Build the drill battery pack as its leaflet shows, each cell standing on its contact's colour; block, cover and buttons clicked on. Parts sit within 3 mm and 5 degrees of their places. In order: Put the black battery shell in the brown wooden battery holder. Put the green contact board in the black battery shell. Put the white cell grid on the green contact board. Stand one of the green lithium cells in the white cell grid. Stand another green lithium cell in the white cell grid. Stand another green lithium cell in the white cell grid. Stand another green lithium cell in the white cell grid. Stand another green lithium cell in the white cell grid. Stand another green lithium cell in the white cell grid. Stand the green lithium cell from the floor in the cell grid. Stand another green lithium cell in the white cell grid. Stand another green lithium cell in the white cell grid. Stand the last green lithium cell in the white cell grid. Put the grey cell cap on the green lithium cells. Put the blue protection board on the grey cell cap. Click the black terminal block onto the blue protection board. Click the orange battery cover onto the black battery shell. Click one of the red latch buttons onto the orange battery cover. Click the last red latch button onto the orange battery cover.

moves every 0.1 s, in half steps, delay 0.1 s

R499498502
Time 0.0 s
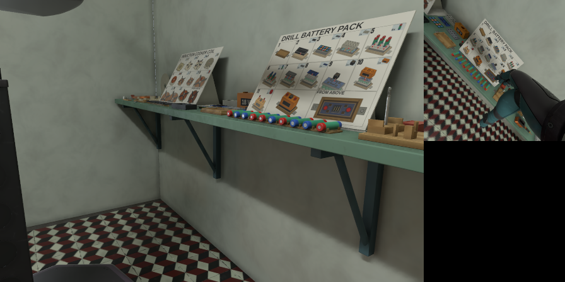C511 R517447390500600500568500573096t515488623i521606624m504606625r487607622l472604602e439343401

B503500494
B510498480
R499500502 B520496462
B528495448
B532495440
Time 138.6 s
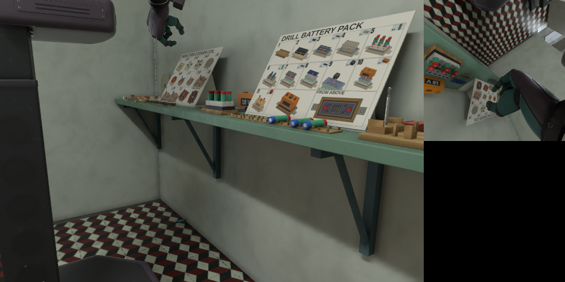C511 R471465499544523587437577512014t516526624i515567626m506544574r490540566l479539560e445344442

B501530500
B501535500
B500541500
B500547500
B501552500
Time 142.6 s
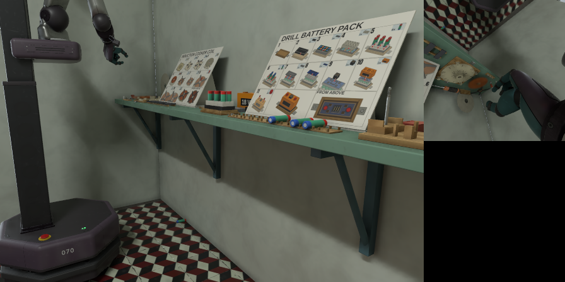C511 R383472643544523587437577512014t516526624i515567626m506544574r490540566l479539560e357349586

R498560499e512558497
R500562497e516560495
R500560497e512558497
R498554499e503554500
R498554499e503554500
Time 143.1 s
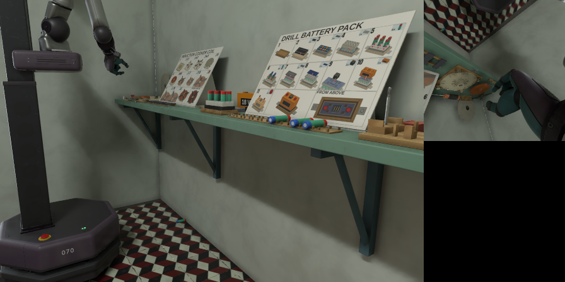C511 R383484643545523587437577512014t516526624i515567626m506544574r490540566l479539560e359362586

R498552499e502554501
R498550499e499550502
R500550500e500550500
R500548500e497550500
R498552499e501552498
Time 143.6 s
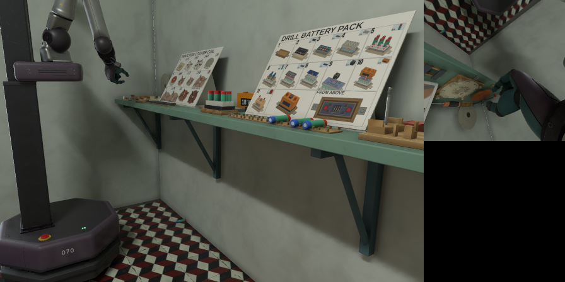C511 R383496643544523587437577512014t516526624i515567626m506544574r490540566l479539560e359373586

R498550499e497552500
R498550499e496550502
R500552500e500552500
R498552499e500552500
R498550499e500552500
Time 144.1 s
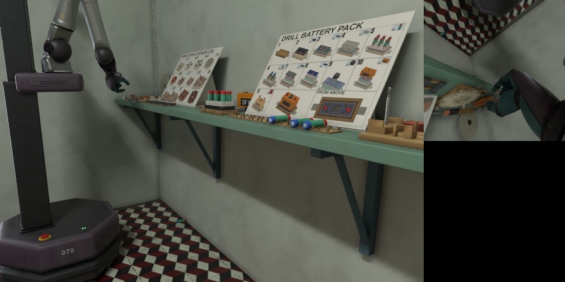C511 R383507643544523587437577512014t516526624i515567626m506544574r490540566l479539560e359384586

R498548499e497550500
R498548499e497550500
R500550500e497550500
R500554500e502554501
R500552500e499554502
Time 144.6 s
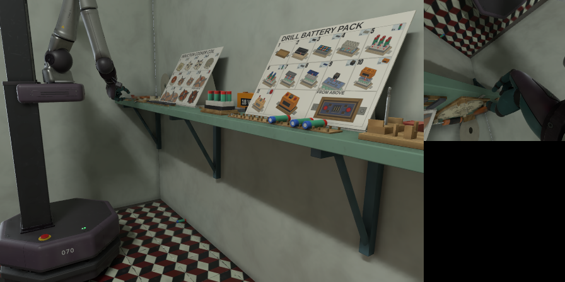C511 R383518643545523587437577512014t516526624i515567626m506544574r490540566l479539560e359395586

R498554499e503554500
R500552497e500552500
R498554499e503554500
R498550499e497552500
R500550500e500552500
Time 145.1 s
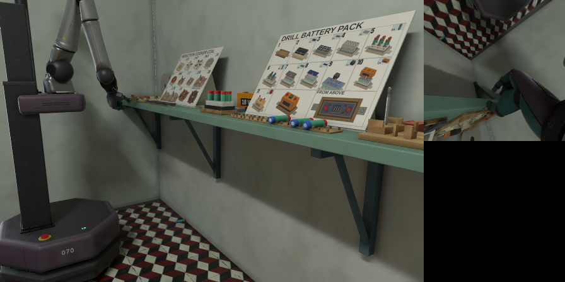C511 R383530643545523587437577512014t516526624i515567626m506544574r490540566l479539560e359407586

R500548500e497550500
R500550500e500550500
R498550499e500550500
R498550499e500550500
R498550499e497550500
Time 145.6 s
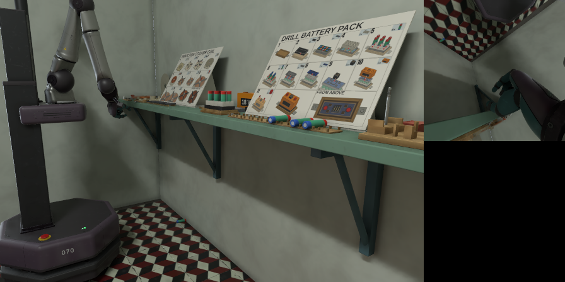C511 R383541643544523587437577512014t516526624i515567626m506544574r490540566l479539560e359418586

R498552499e500554500
R498552499e500552500
R501550498e500552500
R501550498e497550500
R500550500e497552500
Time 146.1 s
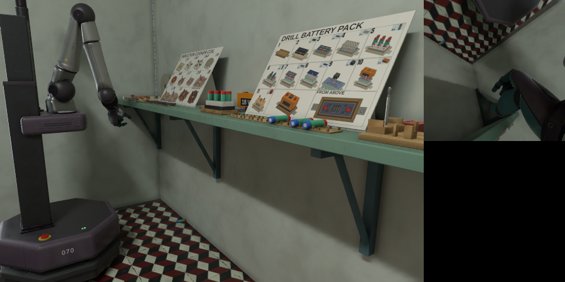C511 R383552643544523587437577512014t516526624i515567626m506544574r490540566l479539560e359429586

R498550499e497552500
R498546499e493548502
R498540499e485544504
R500532500e484536505
R500524500e488528503
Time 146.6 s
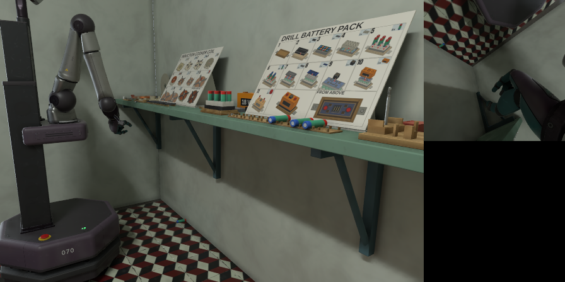C511 R383562643544523586437577512014t516526624i515567626m506544574r490540566l479539560e358440586

R500516500e496518502
hold
hold
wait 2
R498504499
R498512499e501512498
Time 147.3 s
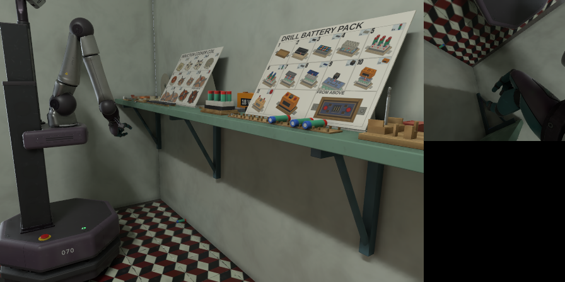C511 R383565643544523587437577512014t516526624i515567626m506544574r490540566l479539560e356444587

R498520499e500520500
R500528500e497530500
R500534500e497536500
R500544500e500544500
R500552500e504552498
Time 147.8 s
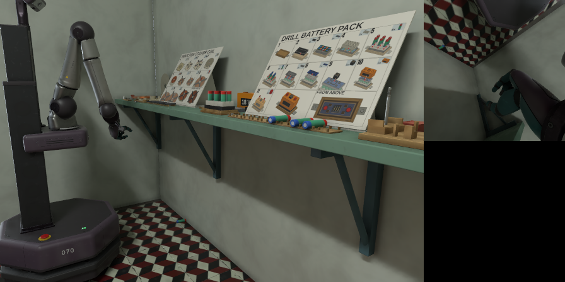C511 R383569643544523587437577512014t516526624i515567626m506544574r490540566l479539560e357448586

R498560499e512558497
R498564499e518560496
R500560497e515558496
R500552500e503552500
R500552500e500552500
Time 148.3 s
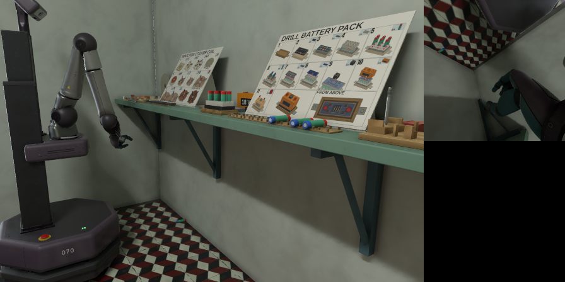C511 R383582643544523587437577512014t516526624i515567626m506544574r490540566l479539560e359460586

R500552500e497552500
R498554499e500554500
R498552499e500554500
R498550499e499552502
R500552500e503552500
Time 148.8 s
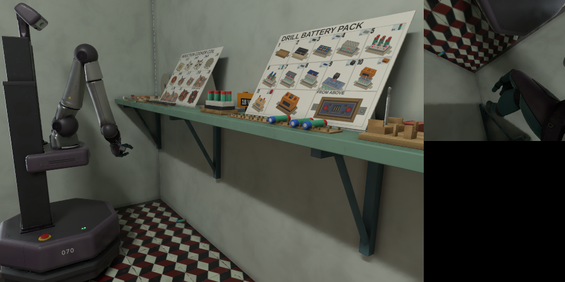C511 R383593643544523587437577512014t516526624i515567626m506544574r490540566l479539560e359472586

R500552500e500552500
R500550500e497552500
R501552498e500552500
R500550500e500552500
R500552500e500552500
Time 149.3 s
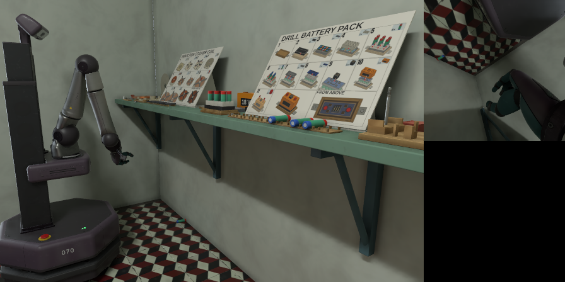C511 R383604643545523587437577512014t516526624i515567626m506544574r490540566l479539560e359483586

R498552499e500554500
R498552499e500552500
R498550499e500552500
R500550500e499550502
R500552500e500552500
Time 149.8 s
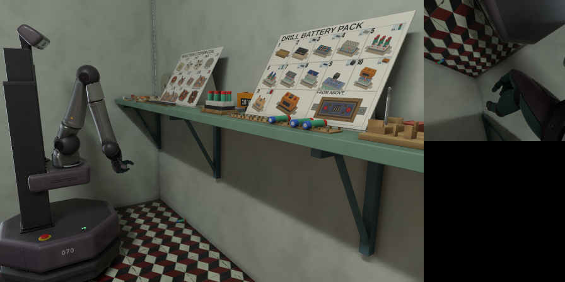C511 R383616643544523587437577512014t516526624i515567626m506544574r490540566l479539560e359494586

R500550500e497552500
R500552500e500552500
R500550500e497550500
R500552500e500552500
R498552499e498552499
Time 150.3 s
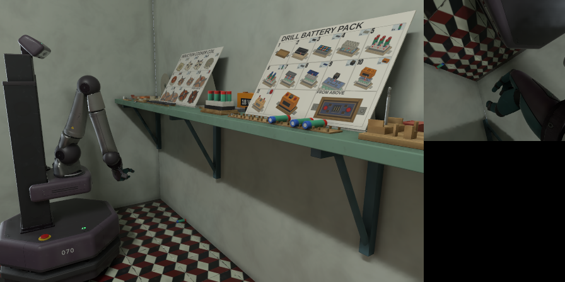C511 R383627643544523587437577512014t516526624i515567626m506544574r490540566l479539560e359506586

R498552499e497552500
R498552499e500554500
R500550500e499552502
R500550500e500552500
R500552500e502552501
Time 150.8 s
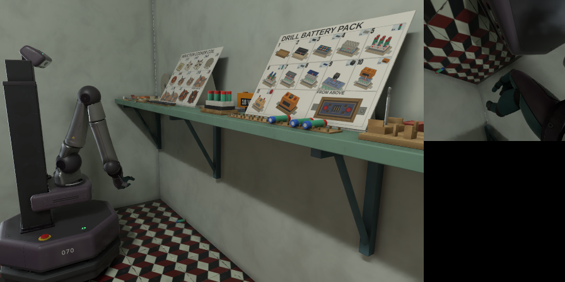C511 R383638643544523587437577512014t516526624i515567626m506544574r490540566l479539560e359517586

R500552500e502552501
R500550500e499552502
R500550500e497550500
R500548500e492548501
R498542499e483546502
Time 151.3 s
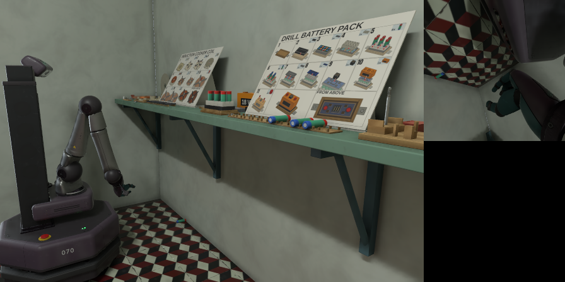C511 R383648643544523587437577512014t516526624i515567626m506544574r490540566l479539560e359528586

R498534499e482538504
R500526500e488528503
R500516500e496518502
hold
hold
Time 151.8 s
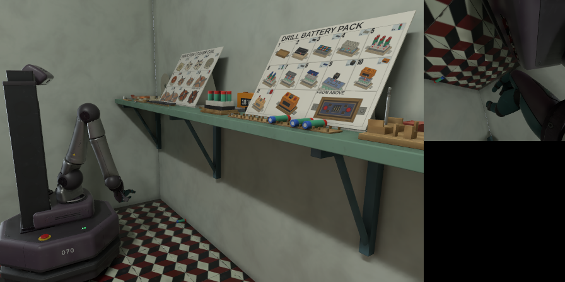C511 R383657643544523586437577512014t516526624i515567626m506544574r490540566l479539560e356536587

hold
R515518516487496490500
R532536534473490479500
R547554551457484470500
R554562558449482464500
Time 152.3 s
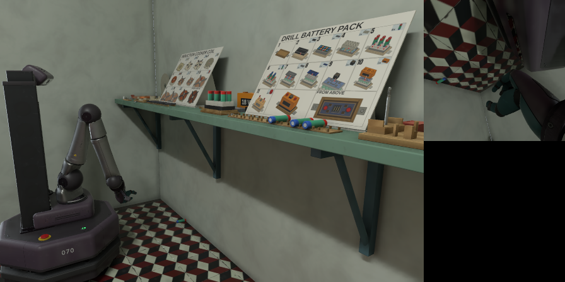C511 R385660645544526586441580505014t516526624i515567626m506544574r490540566l479539560e358537588

R555562560448482463500
R551558559452484464500
R543554553456486469500
R536548545461488473500
R534544541464488475500
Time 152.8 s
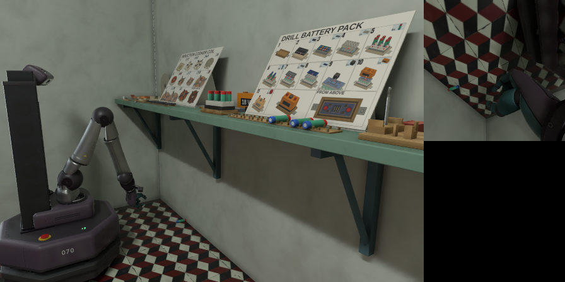C511 R397673658542545579465588469014t516526624i515567626m506544574r490540566l479539560e367542604

R535540539465488476500
R539542545465488473500
R542544547462488471500
R545550554459486469500
R551556559452484464500
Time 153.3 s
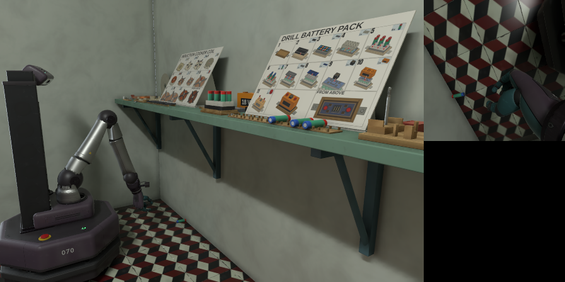C511 R404684666544557569485581443014t516526624i515567626m506544574r490540566l479539560e359549637

R555562567447482460500
R558566569446480459500
R558570572445480456500
R558572572445480456500
R557574571444480458500
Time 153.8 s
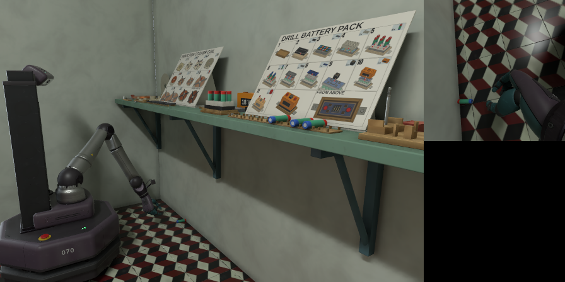C511 R416698679553567552514553417014t516526624i515567626m506544574r490540566l479539560e343572667

R558574569444482458500
R556572565447482460500
R548564559454484465500
R539550545465486471500
R523530525479492481500
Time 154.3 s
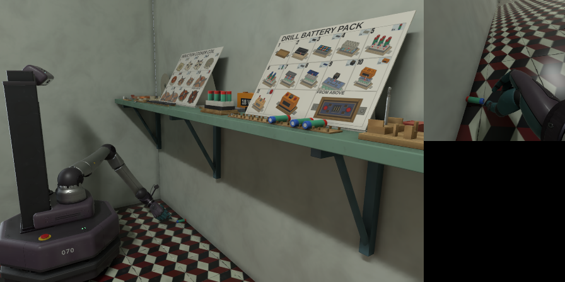C511 R429714694567566533536509407014t516526624i515567626m506544574r490540566l479539560e339606680

hold
hold
hold
R513514500
R524530501
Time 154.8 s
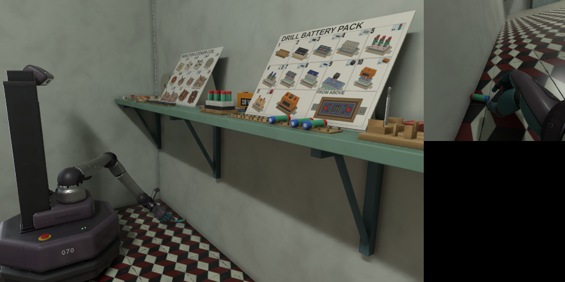C511 R432717697571564529540497408014t516526624i515567626m506544574r490540566l479539560e340615680

R533540503
R531538509
R521526506
R510512503
R504504501502498501500
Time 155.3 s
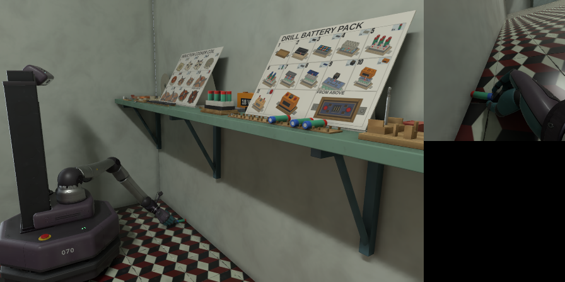C511 R438724698571564529540497408014t516526624i515567626m506544574r490540566l479539559e345623679

Rt499505500i500494500
Rt499505500
Rt499505500i500494500
Rt499505500i501495500
Rt499506500
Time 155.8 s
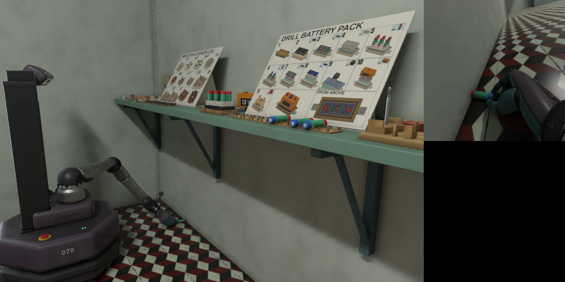C511 R438724698570565529540498409008t516530625i515562626m506544574r490540566l479539559e346623679

Rt499504499i501496499
Rt499510496i501490496m500500498r500500498l500500498
Rt500515494i502485494m500500497r500500497
Rt500516495m500500497l501500497
Rt500516495i502486495m500500497r500500497
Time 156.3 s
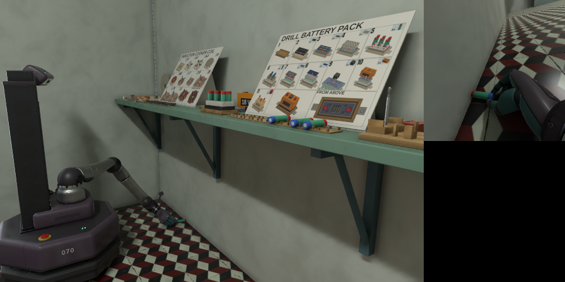C511 R438724698570565529540498409006t516531624i516559625m506544573r490540564l479539558e346623679

Rm500500497r500500497l501501497
R499502502m500500497
Rm500500497r500500497l500500498
Rm500500497l500500498
Rm500500497r499500497l500500498
R492494497
